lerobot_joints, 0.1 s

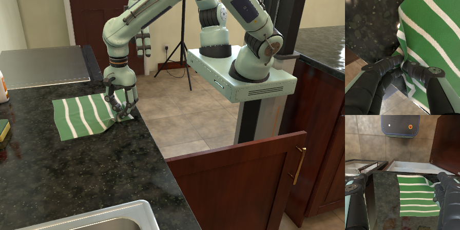R joints -33 36 4 88 -43 82 -67, 528 54 1106, 0 0 -100, 0 100 0, 152, tips 0 -92 177, 15 90 178, -15 90 178. L joints 3 41 3 90 -45 62 141, 647 261 934, 0 0 -100, 77 -63 0, 0, tips 0 10 178, 15 -8 179, -15 -8 179. Torso joints 535. Camera 807 1213 1466, -30 -81 -50, -94 34 2
{"right_j1.pos": -33.5, "right_j2.pos": 36.4, "right_j3.pos": 4.2, "right_j4.pos": 88.3, "right_j5.pos": -43.1, "right_j6.pos": 81.8, "right_j7.pos": -66.9, "right_grip.pos": 100, "right_thumb_x.pos": 0.0, "right_thumb_y.pos": -91.8, "right_thumb_z.pos": 176.7, "right_index_x.pos": 15.2, "right_index_y.pos": 90.1, "right_index_z.pos": 178.2, "right_middle_x.pos": -15.2, "right_middle_y.pos": 90.1, "right_middle_z.pos": 178.2, "left_j1.pos": 3.2, "left_j2.pos": 41.0, "left_j3.pos": 3.3, "left_j4.pos": 89.5, "left_j5.pos": -45.1, "left_j6.pos": 61.7, "left_j7.pos": 141.3, "left_grip.pos": 0, "left_thumb_x.pos": 0.0, "left_thumb_y.pos": 10.3, "left_thumb_z.pos": 178.2, "left_index_x.pos": 15.2, "left_index_y.pos": -7.6, "left_index_z.pos": 179.4, "left_middle_x.pos": -15.2, "left_middle_y.pos": -7.6, "left_middle_z.pos": 179.3, "t1.pos": 534.7}

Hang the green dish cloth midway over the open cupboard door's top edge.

{"right_j1.pos": -33.5, "right_j2.pos": 36.4, "right_j3.pos": 4.2, "right_j4.pos": 88.2, "right_j5.pos": -43.1, "right_j6.pos": 81.9, "right_j7.pos": -67.0, "right_grip.pos": 100, "right_thumb_x.pos": 0.0, "right_thumb_y.pos": -91.7, "right_thumb_z.pos": 176.7, "right_index_x.pos": 15.2, "right_index_y.pos": 90.1, "right_index_z.pos": 178.2, "right_middle_x.pos": -15.2, "right_middle_y.pos": 90.1, "right_middle_z.pos": 178.2, "left_j1.pos": 3.3, "left_j2.pos": 41.3, "left_j3.pos": 3.3, "left_j4.pos": 89.4, "left_j5.pos": -45.1, "left_j6.pos": 61.6, "left_j7.pos": 141.4, "left_grip.pos": 0, "left_thumb_x.pos": 0.0, "left_thumb_y.pos": -14.3, "left_thumb_z.pos": 165.7, "left_index_x.pos": 15.2, "left_index_y.pos": 9.3, "left_index_z.pos": 170.9, "left_middle_x.pos": -15.2, "left_middle_y.pos": 8.8, "left_middle_z.pos": 170.8, "t1.pos": 534.4}
